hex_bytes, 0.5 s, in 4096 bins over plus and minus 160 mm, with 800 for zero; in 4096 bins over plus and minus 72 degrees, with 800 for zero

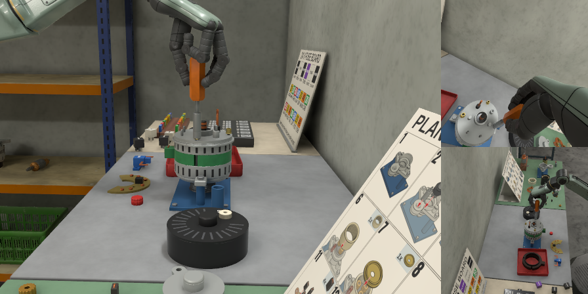R -43 68 801, 0 100 1, 97 1 -24, 19, tips 20 36 148, 30 72 149, 9 76 150, -13 50 69. Base. Camera 323, 0 25 97, 100 -2 0

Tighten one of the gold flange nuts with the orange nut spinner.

8048077FD802804CB3F3E7F775B83480483481780D86582B800800800800800800
